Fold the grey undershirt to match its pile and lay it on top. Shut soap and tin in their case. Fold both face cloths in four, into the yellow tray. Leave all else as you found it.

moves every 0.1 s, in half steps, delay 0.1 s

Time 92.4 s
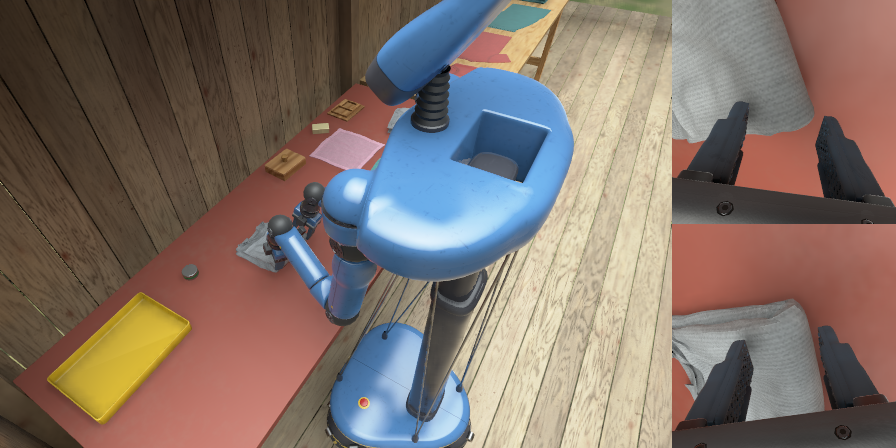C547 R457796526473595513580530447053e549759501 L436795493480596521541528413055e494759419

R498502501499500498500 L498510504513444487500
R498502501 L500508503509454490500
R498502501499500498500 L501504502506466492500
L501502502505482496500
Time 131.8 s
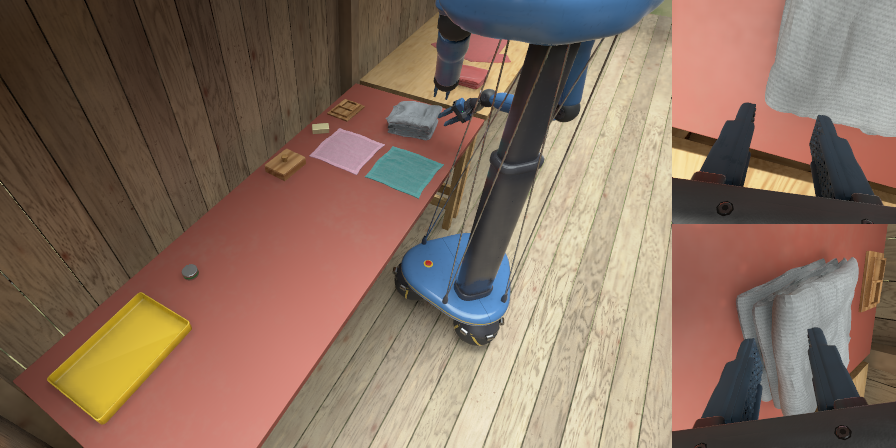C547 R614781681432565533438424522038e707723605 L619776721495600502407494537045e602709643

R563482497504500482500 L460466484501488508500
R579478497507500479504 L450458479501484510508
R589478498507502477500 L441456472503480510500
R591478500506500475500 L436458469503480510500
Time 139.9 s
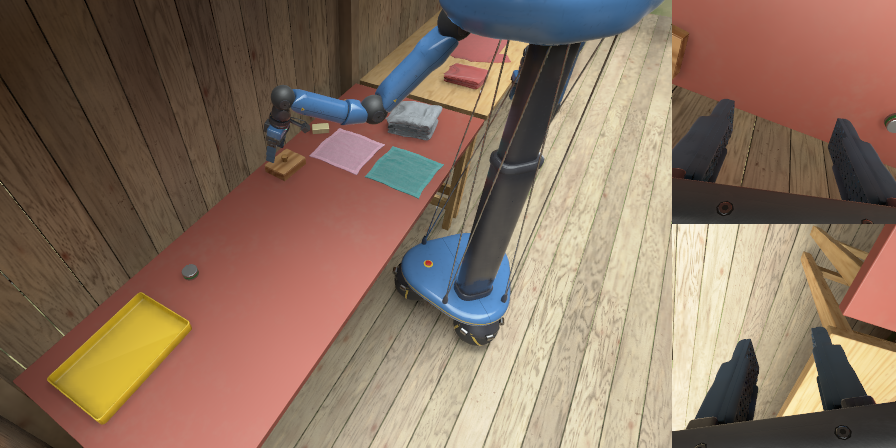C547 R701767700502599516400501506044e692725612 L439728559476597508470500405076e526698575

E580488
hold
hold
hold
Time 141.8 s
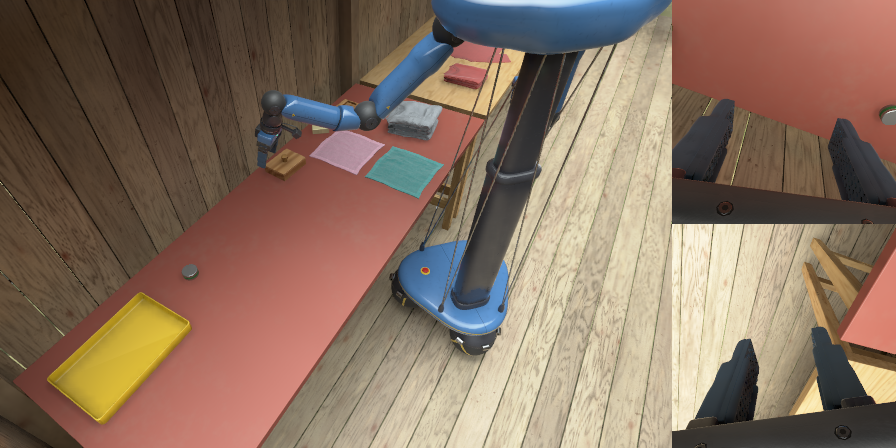C547 R698767684502599516400501509044e687725599 L431728551476597508467500405076e519698566

B473522491
B472524490
B470525489
B468526489
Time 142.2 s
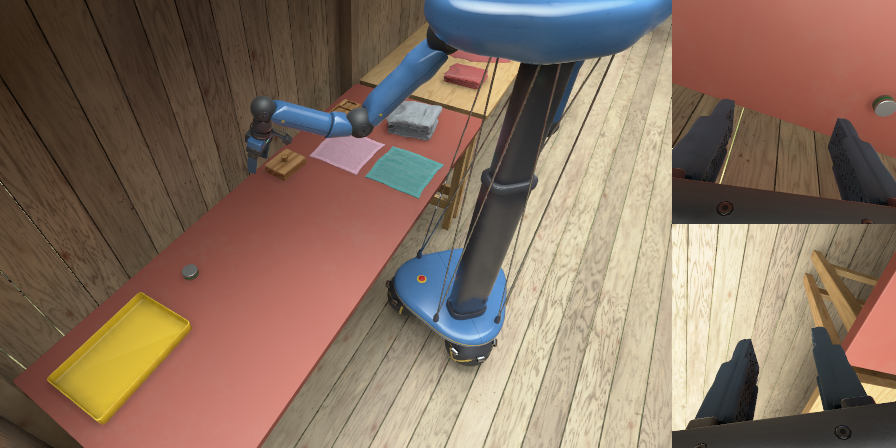C547 R694767668503599516401501512044e680725584 L424728543476597509465500406076e512698556

B467527489
B466529489
B465530488
B464530487
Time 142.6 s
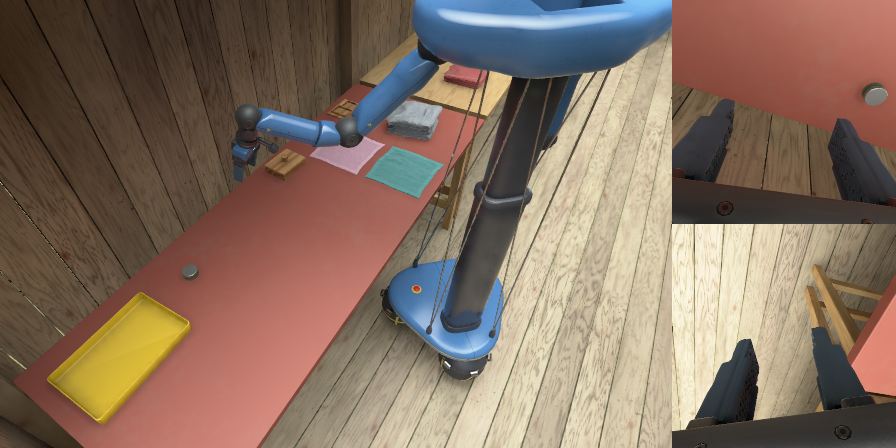C547 R689767649503599516401501515044e672725566 L414728534476597510461500408076e503698543

B463530487
B462531487
B462532487
B463531487
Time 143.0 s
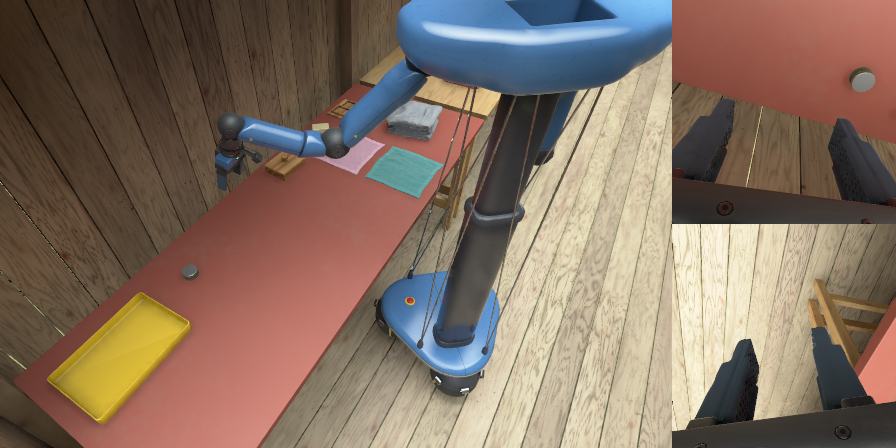C547 R682767628504599515402501519044e662725546 L403728524477597511458500409076e493698530

B463531488
B463531488
B463531487
B464529487
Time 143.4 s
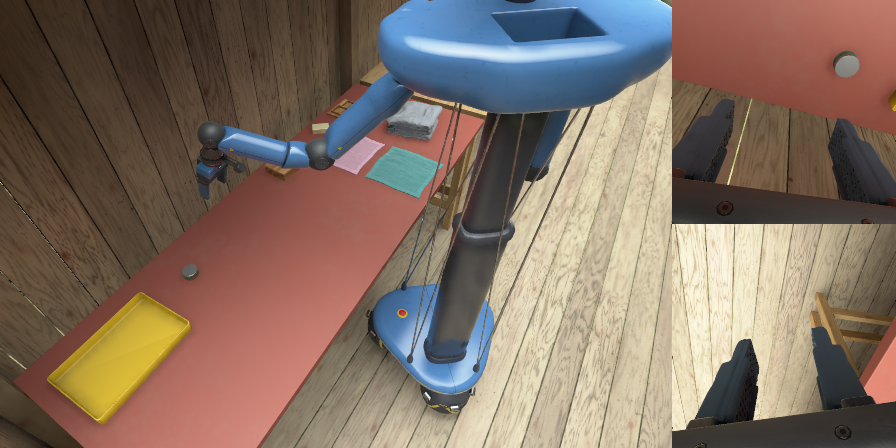C547 R674767607505599515403501523044e651725525 L391728514477597512454500411076e481698516

B465529488
B467528489
B468527489
B469525489
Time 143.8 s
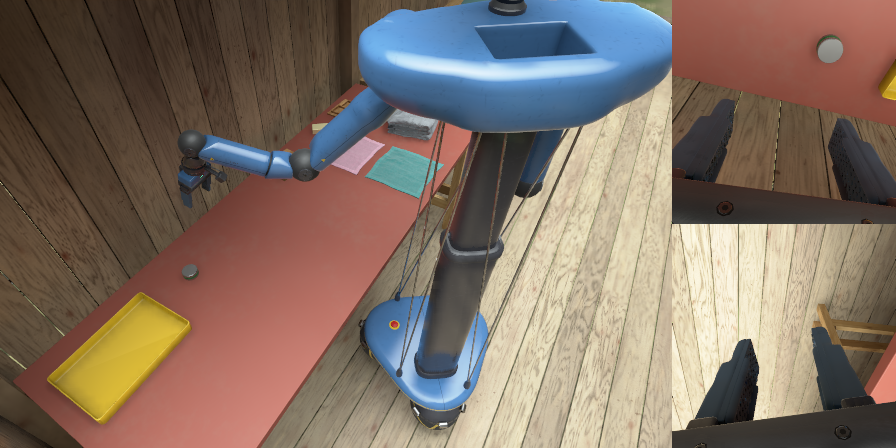C547 R666767588505599515404501526044e640725507 L380728505478597513451500413076e470698504

B470524490
B473523491
B475521491
B477519492
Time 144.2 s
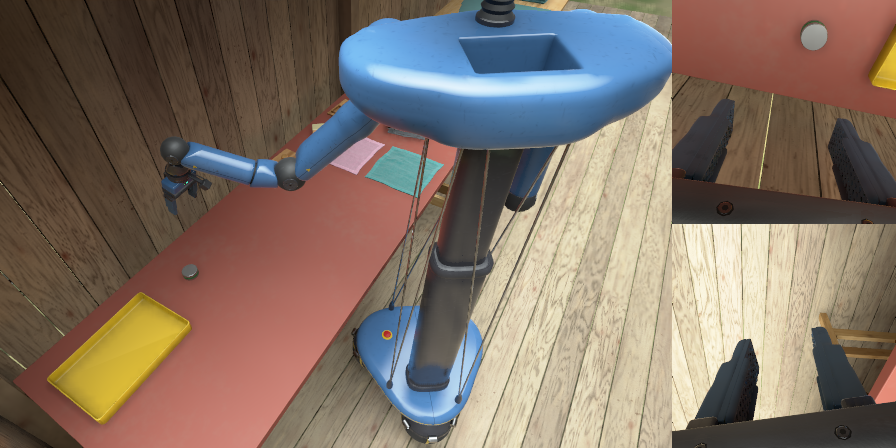C547 R659767572506599515404501529044e630725492 L370728498478597513448500414076e460698494

B478517493
L501498502 B481516494
B484514494
B487511495
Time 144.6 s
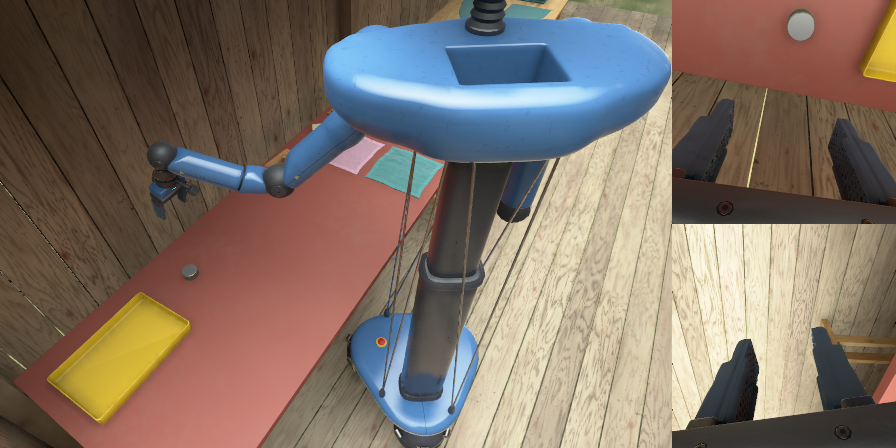C547 R654767562506599515405501531044e623725481 L363728493478597514447500415076e452698487

B489509496
B491507497
B494505498
hold
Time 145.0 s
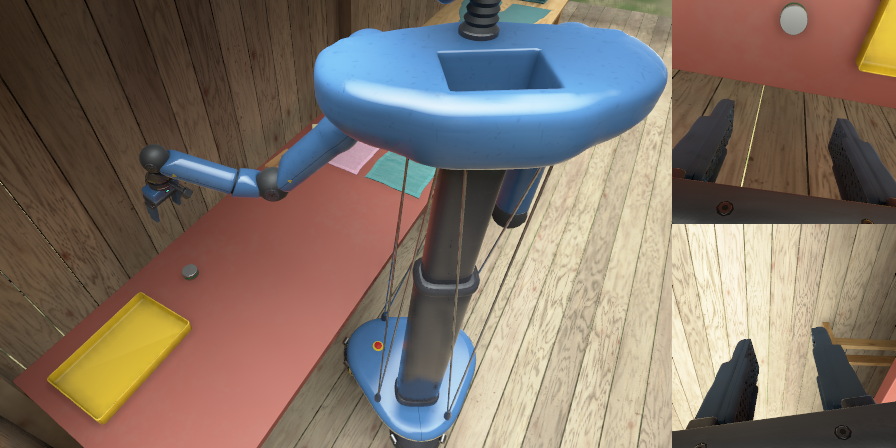C547 R651767556506599515405501532044e619725475 L360728491479597514446500416076e448698484

hold
hold
hold
hold
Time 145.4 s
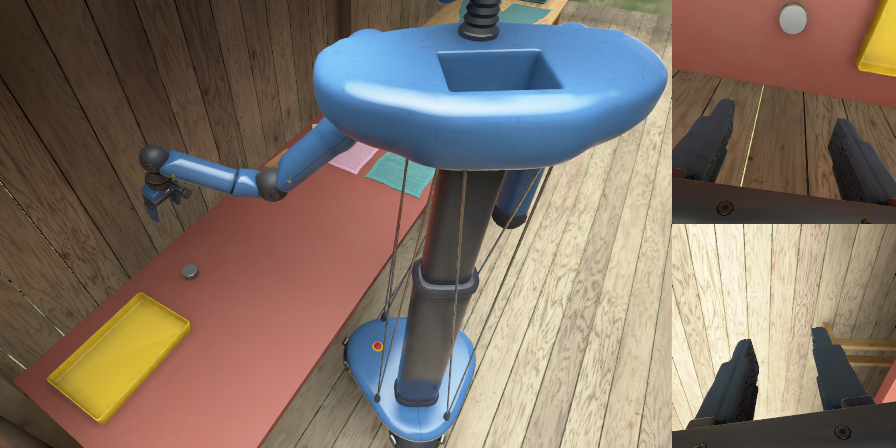C547 R651767556506599515405501532044e618725475 L360728492478597514446500416076e448698483

hold
hold
R500502500 L499502498
R500508500e500508500 L500508500e500508500
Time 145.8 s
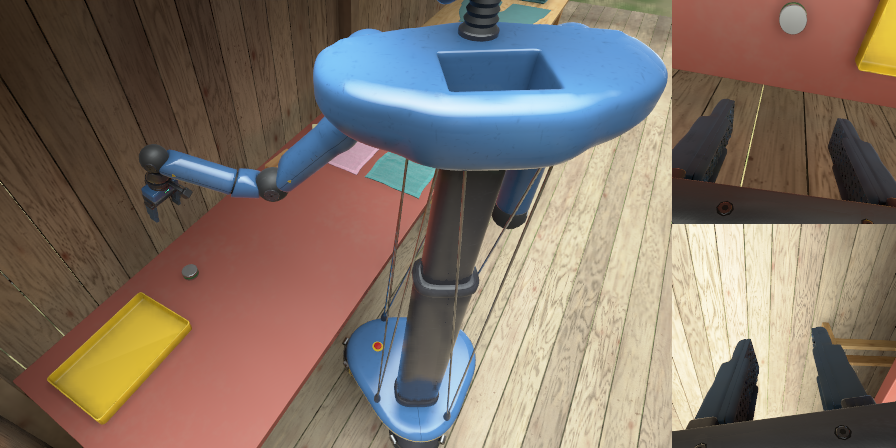C547 R651767556506599515405501532044e618725475 L360728491478597514446500416076e448698483

R500518500e500520500 L501516502e500520500
R500526500e500530500 L501526502e500528500
R500534500e500536500 L500534500e500536500
R500542500e500540500 L500542500e500540500
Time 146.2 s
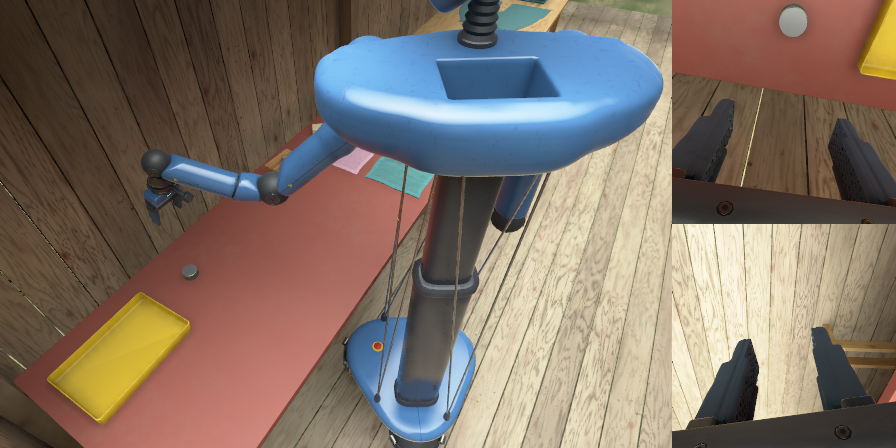C547 R651772556506599515405501532044e618729475 L360733492478597514446500416076e448702483

R500550500e499540498 L500550500e503544501
R500550500e499540498 L500550500e503542501
R500544500e499540498 L500544500e502542499
R502540499e500540500 L502538499e500540500
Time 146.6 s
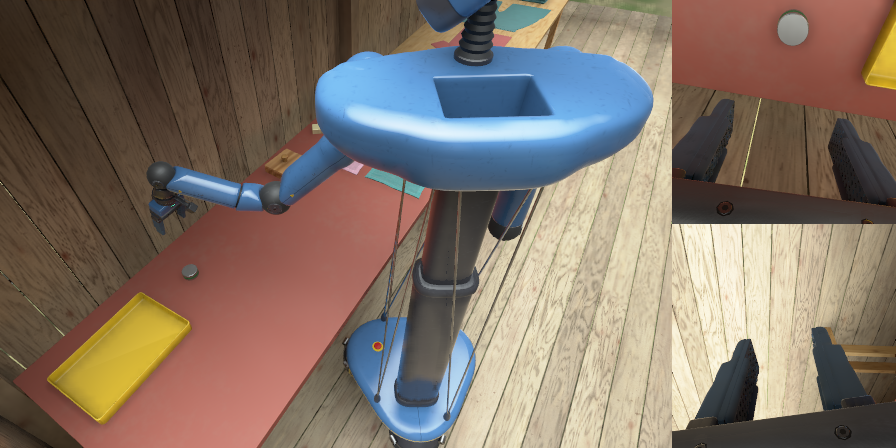C547 R651782556506599515405501532044e618738474 L360744491478597514446500416076e448711483

R502536499e500540500 L502536499e500540500
R500538500e500540500 L500538500e500540500
R500540500e500540500 L500540500e500540500
R500538500e500540500 L500538500e500540500
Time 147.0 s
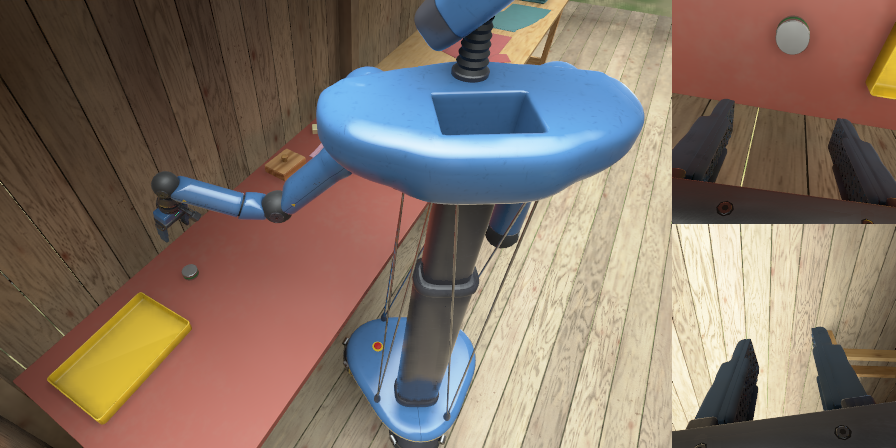C547 R651791556506599515405501532044e618746474 L360753491478597514446500416076e448720483

R500540500e500540500 L500540500e500540500
R500540500e500540500 L500538500e500540500
R500538500e500540500 L500536500e500540500
R500538500e500540500 L500538500e500540500
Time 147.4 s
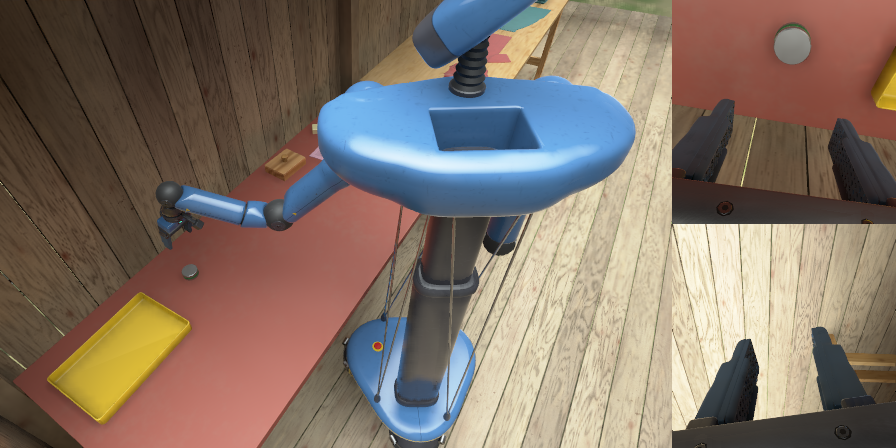C547 R651800556506599515405501532044e618755474 L360762491478597514446500416076e448729483

R500538500e500540500 L500540500e500540500
R500540500e500540500 L500540500e500540500
R500540500e500540500 L500540500e500540500
R500540500e500540500 L500540500e500540500
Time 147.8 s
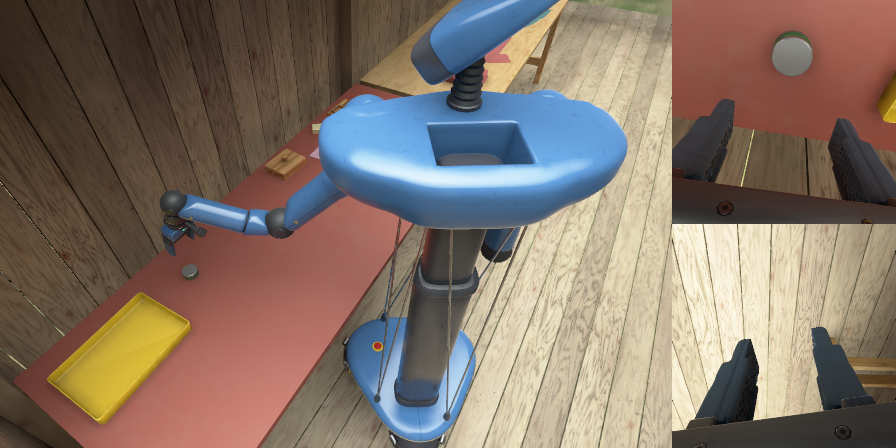C547 R651809556506599515405501532044e618764474 L360770492478597514446500416076e448738483

R500540500e500540500 L500540500e500540500
R500538500e500540500 L500538500e500540500
R500538500e500540500 L502538499e500540500
R500540500e500540500 L502538499e500540500
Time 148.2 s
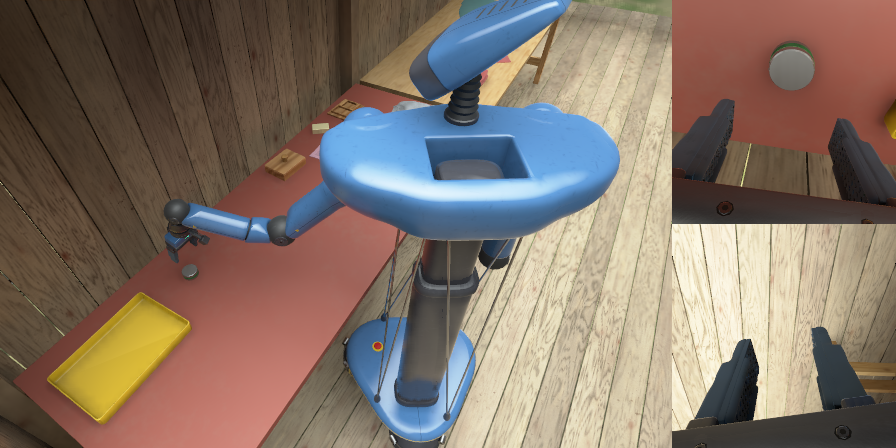C547 R651818556506599515405501532044e618773474 L360779492478597514446500416076e448746483

R502540499e500540500 L500538500e500540500
R502538499e500540500 L500538500e500540500
R500534500e500540500 L500536500e498538501
R500528500e501540502 L500528500e497536499
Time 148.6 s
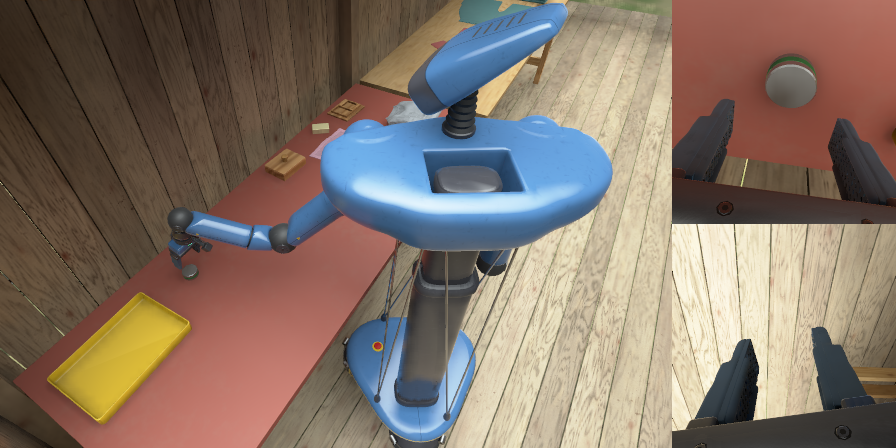C547 R651826556506599515405501532044e618782474 L360788492478597514446500416076e448755483

R500520500e501530502 L499518498e497526499
R500510500e500514500 L500510500e497514499
L500502500
hold
